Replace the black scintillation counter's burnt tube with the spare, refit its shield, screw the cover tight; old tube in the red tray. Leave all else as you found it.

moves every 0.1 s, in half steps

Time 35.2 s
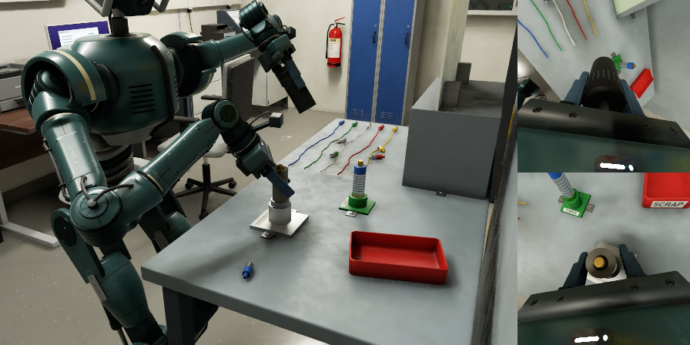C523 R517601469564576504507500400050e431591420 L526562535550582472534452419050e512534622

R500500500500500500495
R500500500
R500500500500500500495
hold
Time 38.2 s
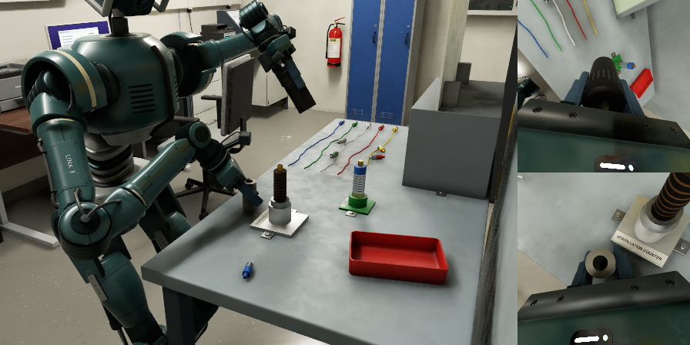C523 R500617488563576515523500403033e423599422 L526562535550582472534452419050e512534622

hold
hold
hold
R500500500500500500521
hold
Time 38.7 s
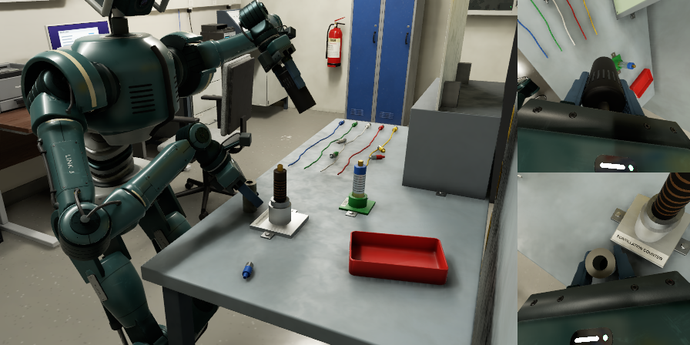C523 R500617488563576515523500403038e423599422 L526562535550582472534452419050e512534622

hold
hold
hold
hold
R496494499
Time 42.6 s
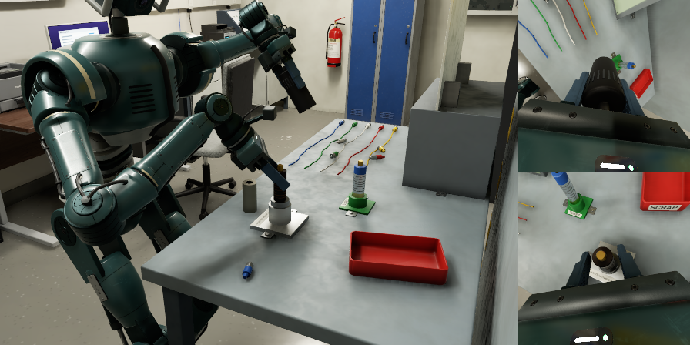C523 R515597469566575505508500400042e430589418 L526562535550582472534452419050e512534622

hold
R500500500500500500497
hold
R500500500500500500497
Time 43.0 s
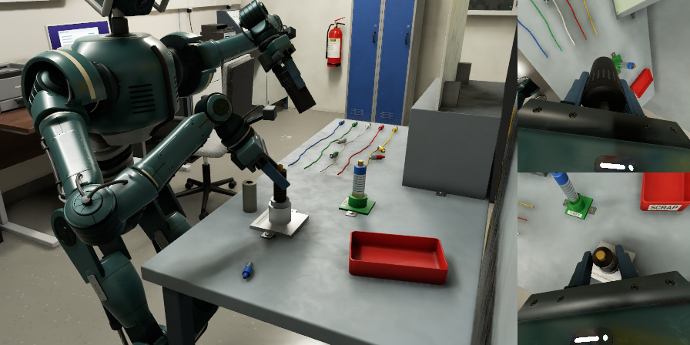C523 R515597469566575505508500400036e430589418 L526562535550582472534452419050e512534622

hold
R500500500500500500497
hold
R500500500500500500497
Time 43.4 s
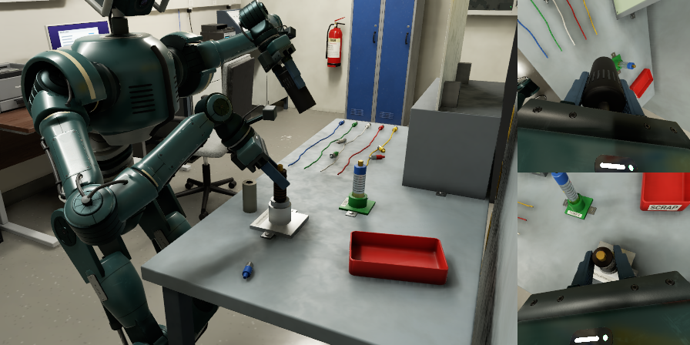C523 R515597469566575505508500400030e430589418 L526562535550582472534452419050e512534622

hold
R500500500500500500497
hold
R500500500500500500497
hold
R500498500
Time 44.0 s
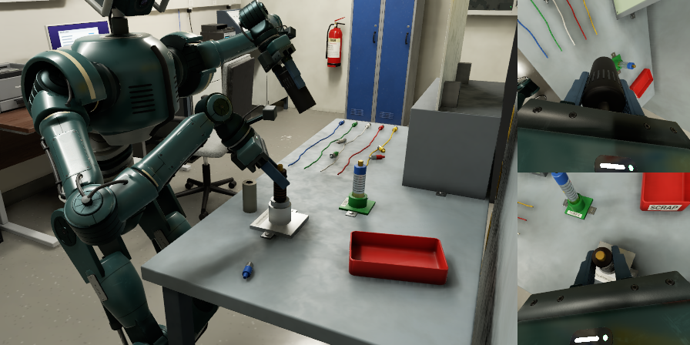C523 R515597469566575505508500400027e430589418 L526562535550582472534452419050e512534622

R498486499500500500497
R500472500
R500450500
R506436496501502498500
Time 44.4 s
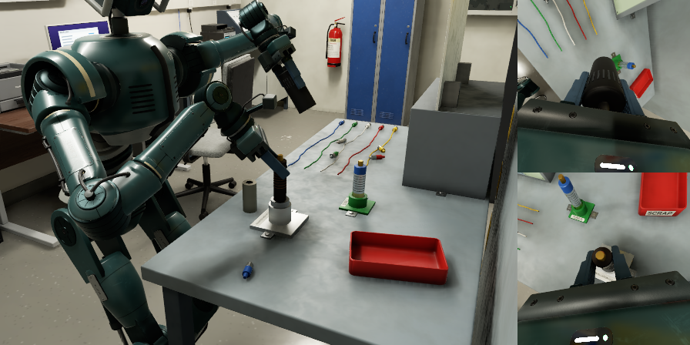C523 R515590469567574505508500400027e433586418 L526562535550582472534452419050e512534622

R531448476500504494500
R562476454499506491500
R581498438499510487500
R589508434500510485500
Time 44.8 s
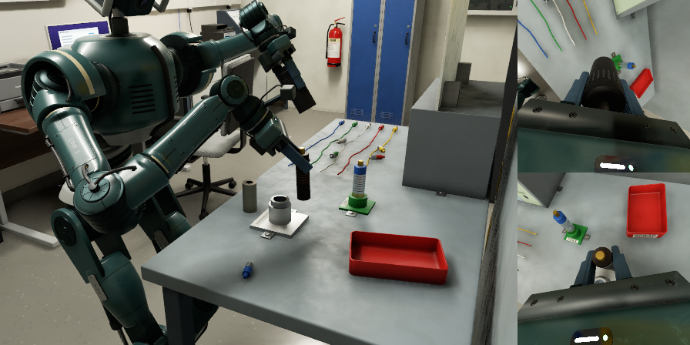C523 R528585459572569501502499400027e436583418 L526562535550582472534452419050e512534622

R589514434500510485500
R590514433500510485500
R588514430500510485500
R588512432500510485500
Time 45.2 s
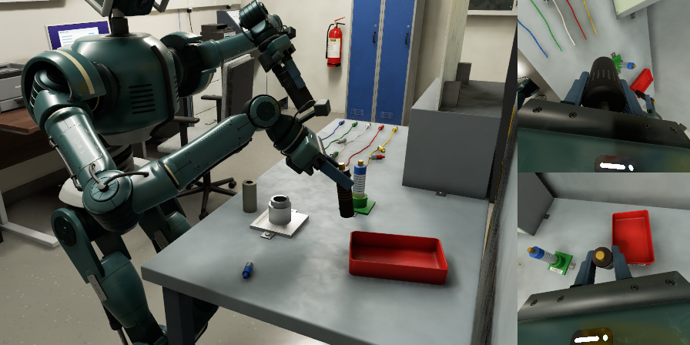C523 R547588445579562496495500400027e439583420 L526562535550582472534452419050e512534622

R588514432500512485500
R589514434498512484500
R584512437498510484500
R572512443499508487500
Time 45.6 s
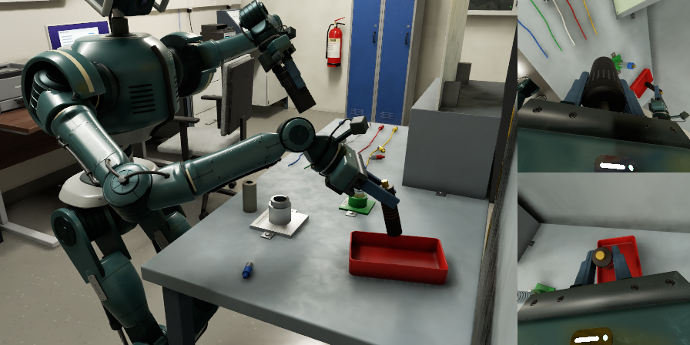C523 R565590431584553489488500401027e446582425 L526562535550582472534452419050e512534622

R553508459499506491500
R533506477500504494500
R515502489
R504500495
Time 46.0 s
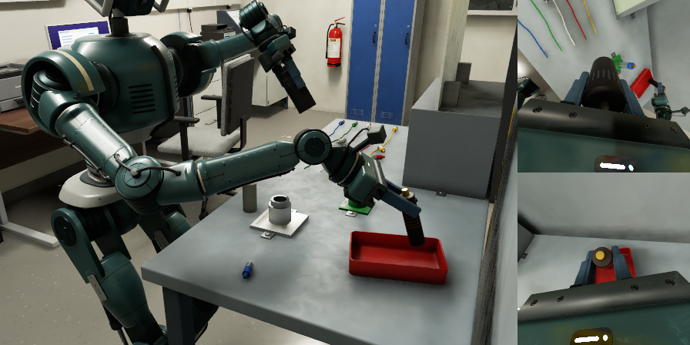C523 R571591426586550488486500401027e450580429 L526562535550582472534452419050e512534622

hold
hold
R506510500498500499496
R516522498500500500508
R527542496
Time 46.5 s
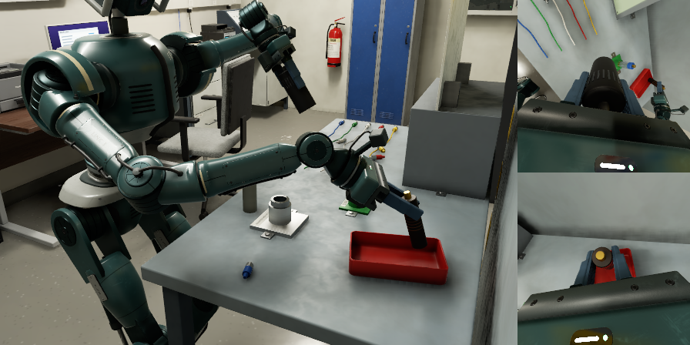C523 R573593426586550487486500401027e451580430 L526562535550582472534452419050e512534622

R532552496
R516550498499500504500
R493538501500500506500
R469528503502500512500
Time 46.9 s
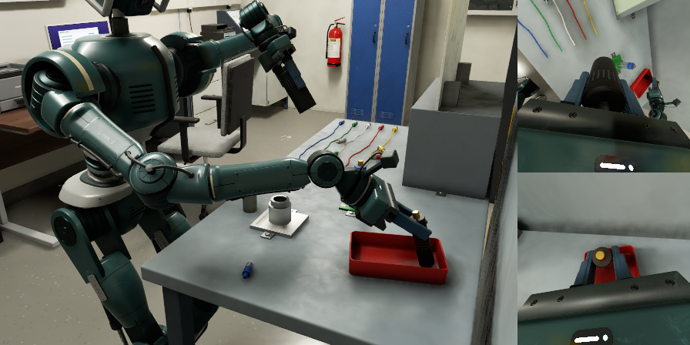C523 R576602425585551487486499401027e454581434 L526562535550582472534452419050e512534622

R455530506504500517500
R453536505503502519500
R455540506503500520500
R459542505503500520500
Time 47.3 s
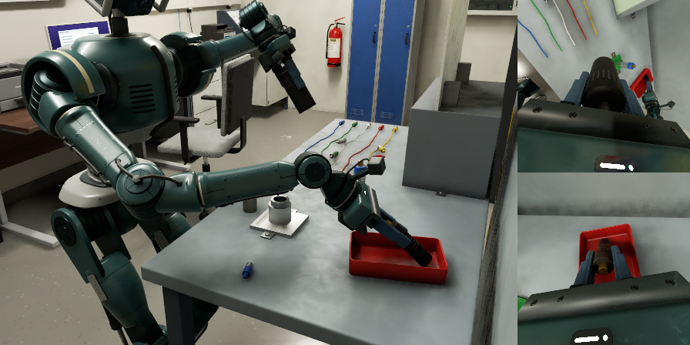C523 R567608427579561488485500401027e449584430 L526562535550582472534452419050e512534622

R466542504501500518500
R473540504502500516500
R480534503503500514500
R486528503502500512500
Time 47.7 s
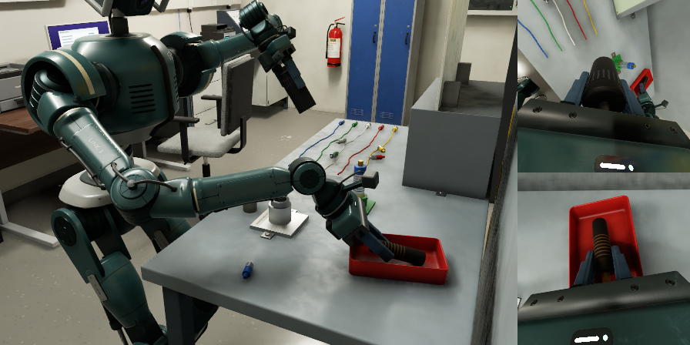C523 R561616427571569489485500401027e447586429 L526562535550582472534452419050e512534622

R490524503501500509500
R495514502
R498506499
hold
hold
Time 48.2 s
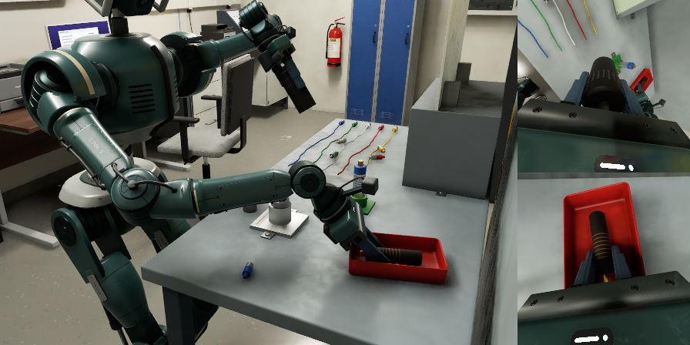C523 R560619428569572489485499401027e447586429 L526562535550582472534452419050e512534622

R500504500502500501515 L500500500
hold
hold
R499504497
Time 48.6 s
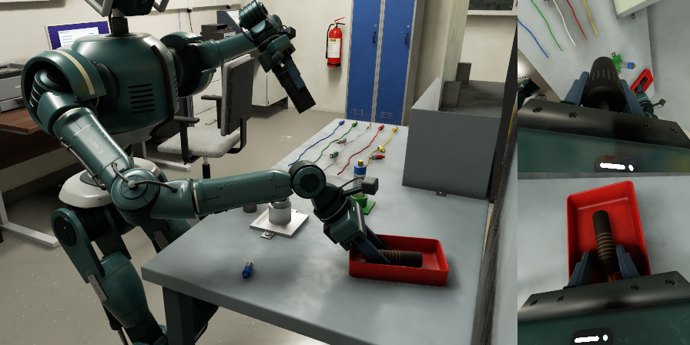C523 R560619428569572490485500401042e447586429 L526562535550582472534452419050e512534622

hold
hold
R497498497
R494484498
R489458500
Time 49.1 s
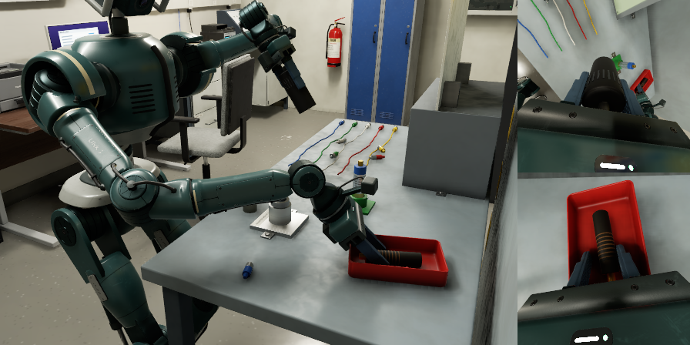C523 R559618428569572490485500401042e446586429 L526562535550582472534452419050e512534622

R484428502
R479416520500496500503
R478420545500492500500
R480438576500486500503
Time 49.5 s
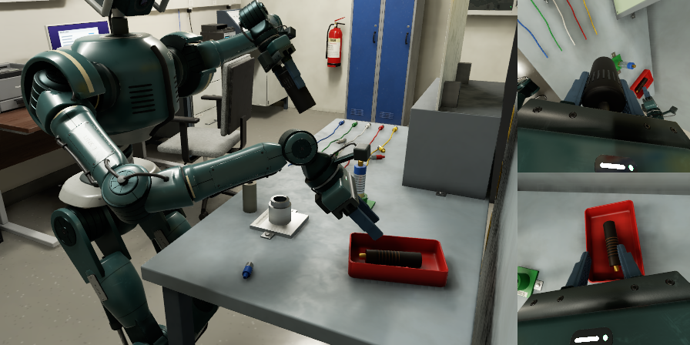C523 R555602432569572492488500401045e445582425 L526562535550582472534452419050e512534622

R485458597500482500500
R488472610500480500503
R489476614500480500500
R488476611500480500504
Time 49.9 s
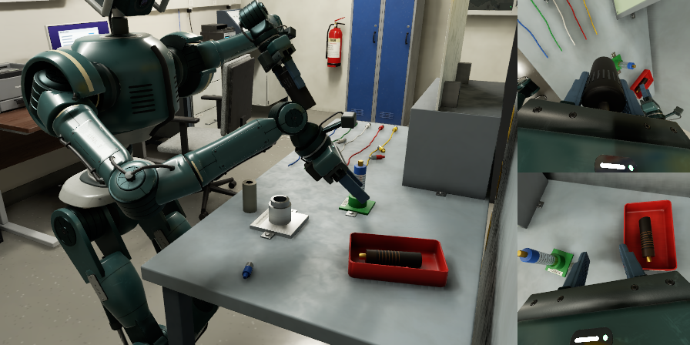C523 R552595454570572501501500400051e448581427 L526562535550582472534452419050e512534622

R488476611500480500500
R490478610500480500504
R492484611500480500500
R507500595502484501500
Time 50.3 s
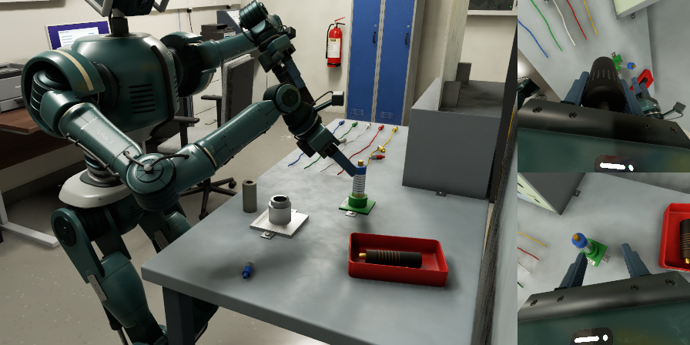C523 R550591478569572511516499401059e454581434 L526562535550582472534452419050e512534622

R529526568502490501500
R546546540500494500500
R549556522
R545550512
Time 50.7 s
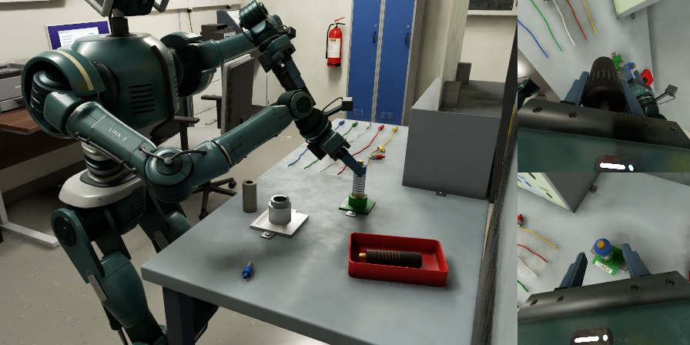C523 R559599488568572514521500402059e460581443 L526562535550582472534452419050e512534622

R534536507
R518520503
R506508500
hold
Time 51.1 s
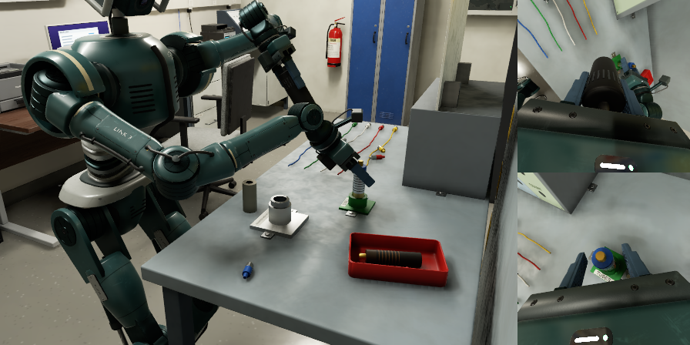C523 R563604489568572514521499402059e461582447 L526562535550582472534452419050e512534622

R501500498
hold
R500500500500500500495
R500498500
R500496500500500500495
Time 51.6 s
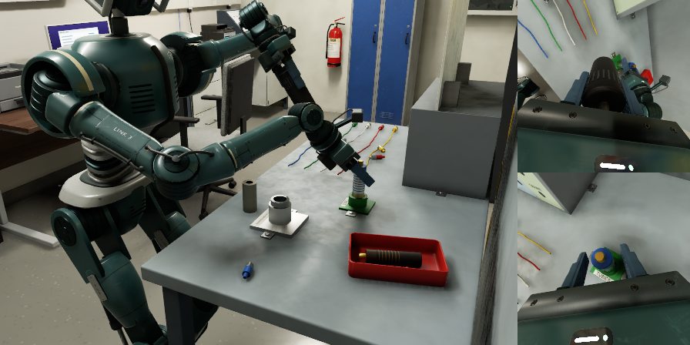C523 R563604489568572514521499402050e461582447 L526562535550582472534452419050e512534622

hold
R500498500500500500495
hold
R500500500500500500495
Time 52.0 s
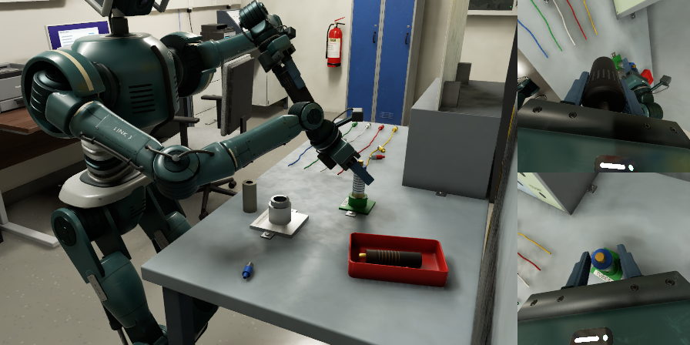C523 R564603489568572514521499402041e461582447 L526562535550582472534452419050e512534622

hold
R500500500500500500495
hold
R500500500500500500495
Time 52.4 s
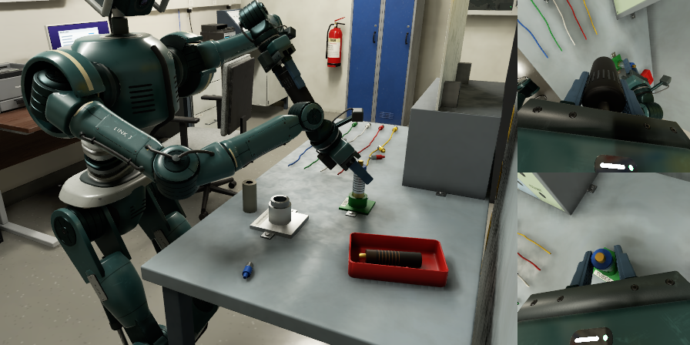C523 R564603489568572514521499402031e461582447 L526562535550582472534452419050e512534622

hold
R500500500500500500495
hold
R500500500500500500495
hold
R500494500
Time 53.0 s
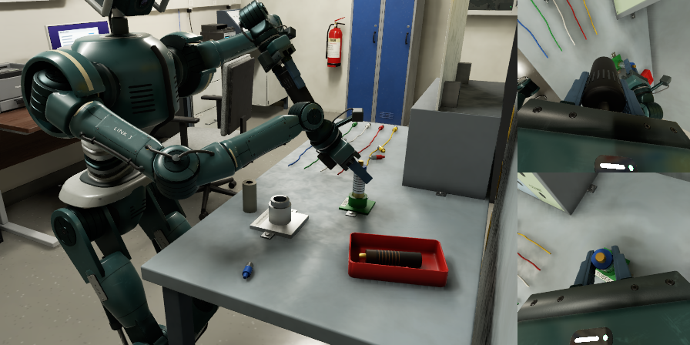C523 R564603489568572514521499402027e461582447 L526562535550582472534452419050e512534622

R500484500
R499464502
R498446499
R487434495
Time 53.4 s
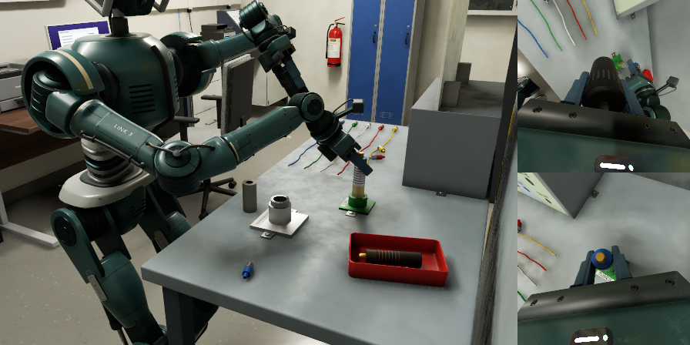C523 R563597489568572514521499402027e463578446 L526562535550582472534452419050e512534622

R467436485500502500500
R444450473500506500500
R424470465500506500500e464518449
R411484460500508500500 Le497494501
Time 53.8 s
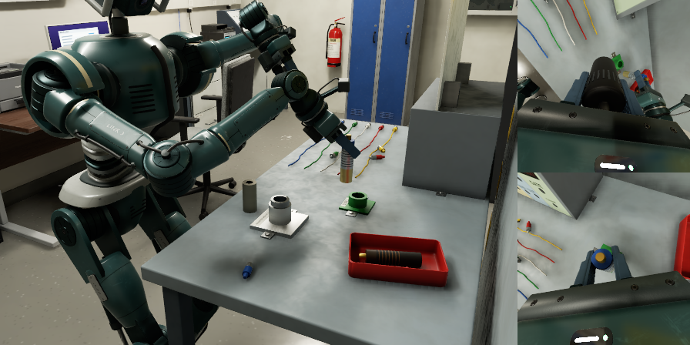C523 R553586485569572512518500402027e458578438 L526562535550582472534452419050e512534622

R407488458500508500500
R406488460500508500500
R406488460499508502500
R406488460501508503500
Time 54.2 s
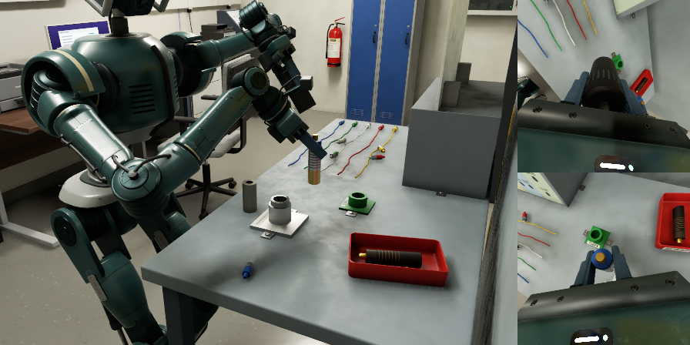C523 R533583476570571508512499401027e447581426 L526562535550582472534452419050e511534622

R408490461501508503500
R423504467499506502500
R449522477499504502500
R473534487
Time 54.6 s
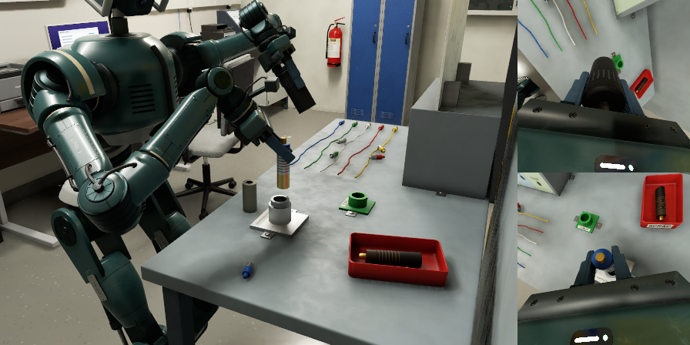C523 R517584470569572505508500400027e436584419 L526562535550582472534452419050e511534622

R489532496
R497520501
R500510500
hold
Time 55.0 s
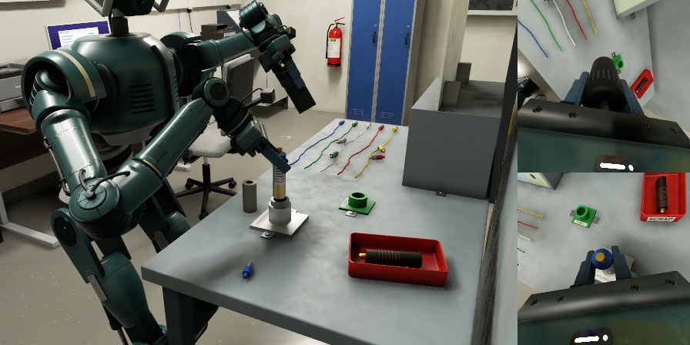C523 R516589469569572505508500400027e433586418 L526562535550582472534452419050e512534622

hold
hold
R503500499
hold
R503504499
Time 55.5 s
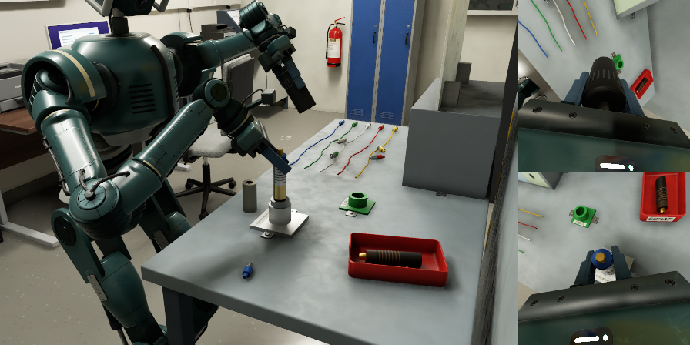C523 R516589469569572505508500400027e433586418 L526562535550582472534452419050e512534622

R500508500
R500510500
R499510502
hold
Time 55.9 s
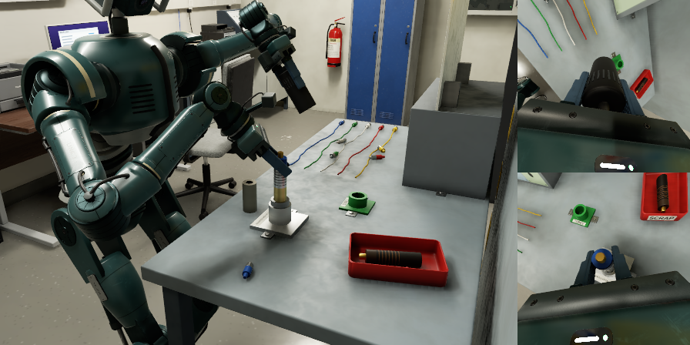C523 R516591469569572505508500400027e432587418 L526562535550582472534452419050e512534622

hold
hold
R501508498
R500518500
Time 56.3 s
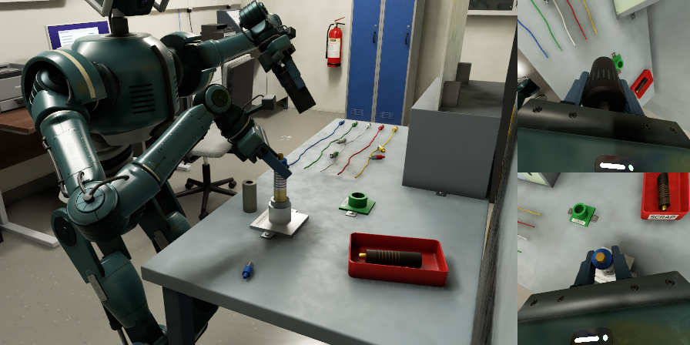C523 R516592469569572505508500400027e432588418 L526562535550582472534452419050e512534622

R500528500
R500528500
R498524499
R498514499
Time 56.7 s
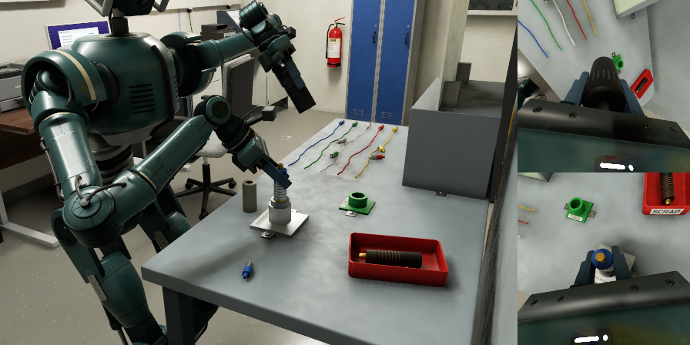C523 R516598469569572505508500400027e429590418 L526562535550582472534452419050e512534622

R499506502
hold
R500502500
hold
R500502500500500500523
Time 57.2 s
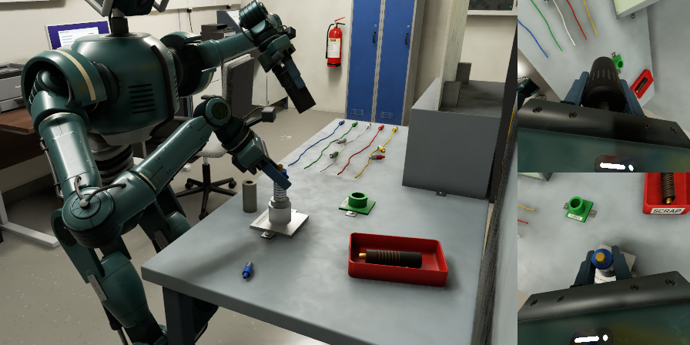C523 R516598469569572505508500400027e429590418 L526562535550582472534452419050e512534622

hold
hold
hold
hold
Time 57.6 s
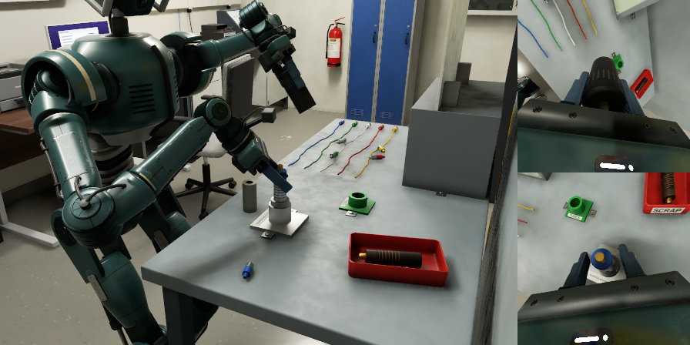C523 R516598469569572505508500400050e429591418 L526562535550582472534452419050e512534622

hold
R498498499
R492492499
R482482497
R465464497
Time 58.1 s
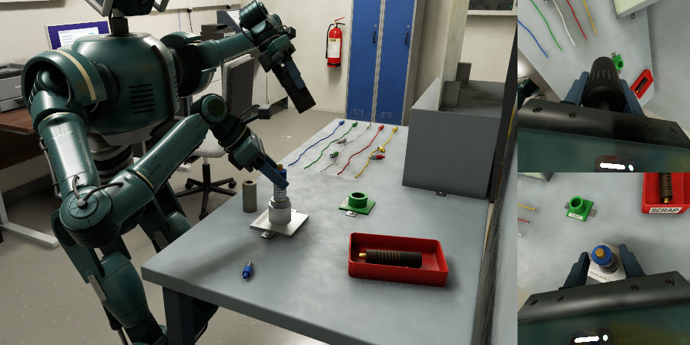C523 R513596469569572505508500400050e428590418 L526562535550582472534452419050e512534622

R446452500500500500503
R431466516499494502500
R422496533499490504504
R424526549500486506500
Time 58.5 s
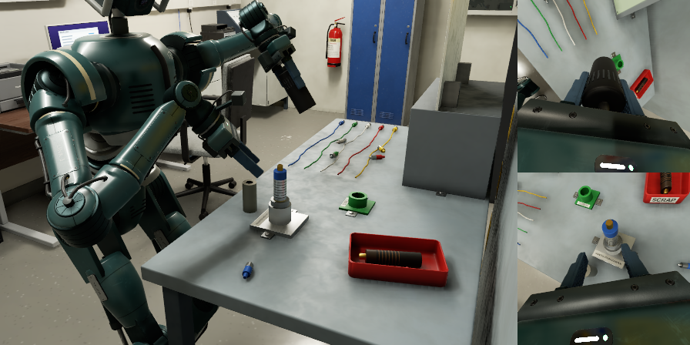C523 R499591474568573508512499401057e425588415 L526562535550582472534452419050e511534622

R431548559499482508500
R452560556499484508500
R470560548500488506500
R490548530500492504500
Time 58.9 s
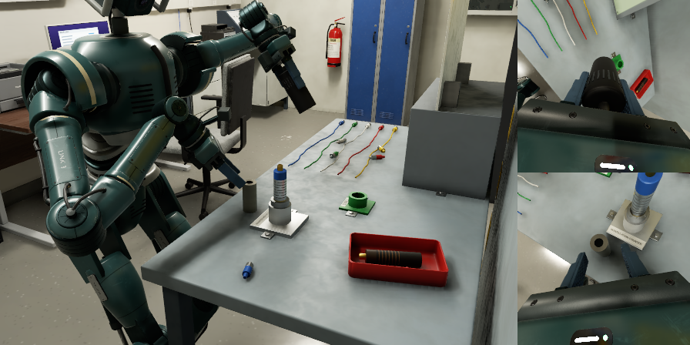C523 R490603484563577514523500403057e422594417 L526562535550582472534452419050e511534622

R505530515499496502503
R507514505
R504504501
hold
R500500500
hold
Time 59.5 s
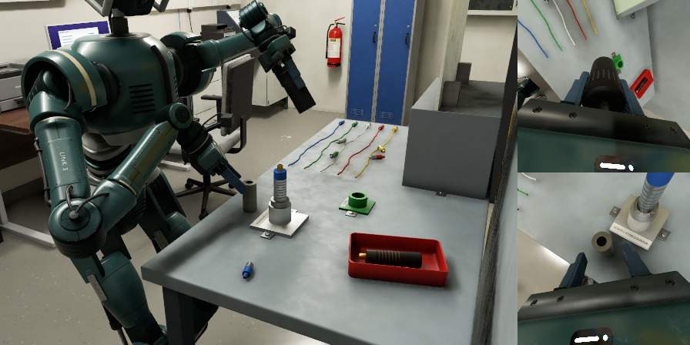C523 R491606485562577515523499403060e422596419 L526562535550582472534452419050e512534622

R500500500
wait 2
R506506500
R512514503500500500497
R519526506
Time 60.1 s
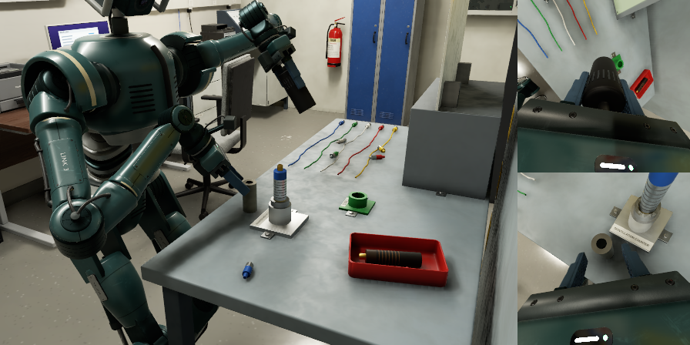C523 R492608486562577515523500403057e422596419 L526562535550582472534452419050e512534622

R527534507500500500496
R531538508
R529538507
R523530507
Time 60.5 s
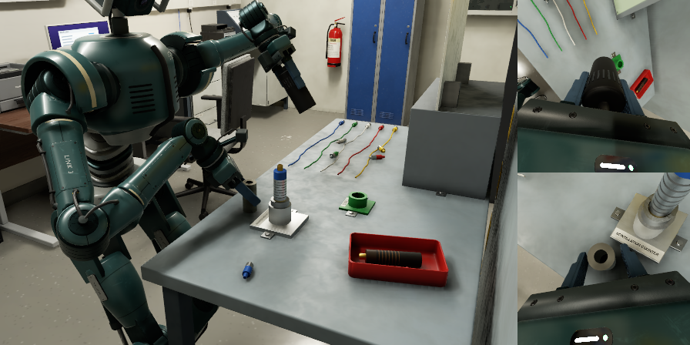C523 R499616487562577515524500403055e422599422 L526562535550582472534452419050e512534622

R516518504
R507508503
hold
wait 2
R498498499500500500495
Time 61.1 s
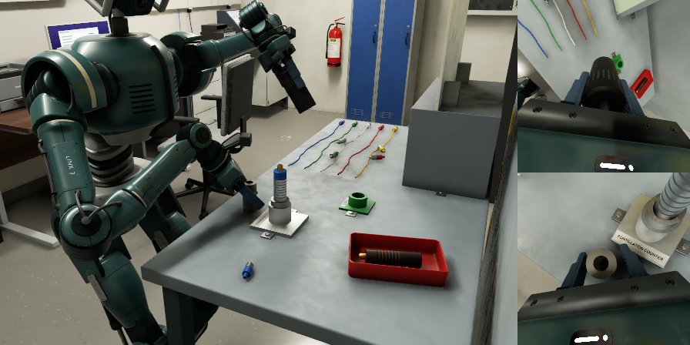C523 R500617488562577515524499403055e423600423 L526562535550582472534452419050e512534622

hold
R499498497500500500495
R501500498
R500500500500500500495
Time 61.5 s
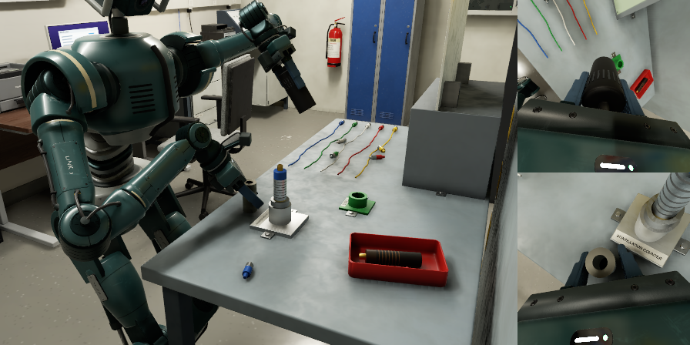C523 R500617487562577515524499403047e423600423 L526562535550582472534452419050e512534622

hold
R499500502500500500495
R500500500
R500500500500500500495
